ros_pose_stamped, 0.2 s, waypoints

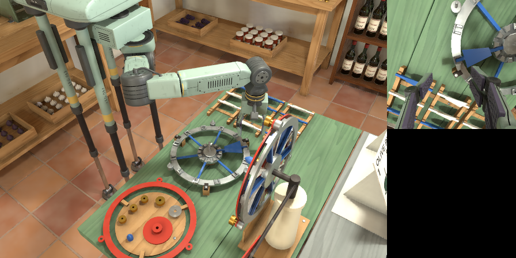R 726 -2 110, 0 0 -100, -90 -44 0, 69. Base. Camera 1052 -776 907, -44 58 -69, 82 56 -5
pose: {position: {x: 0.7263, y: -0.0022, z: 0.1097}, orientation: {x: -0.849, y: 0.528, z: -0.001, w: 0.000}}
gripper: {position: 0.0693}
base: {forward: 0.0000, left: 0.0000, turn_left: 0.000}

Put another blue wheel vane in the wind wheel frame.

pose: {position: {x: 0.7634, y: 0.0504, z: 0.1026}, orientation: {x: -0.770, y: 0.638, z: -0.001, w: 0.000}}
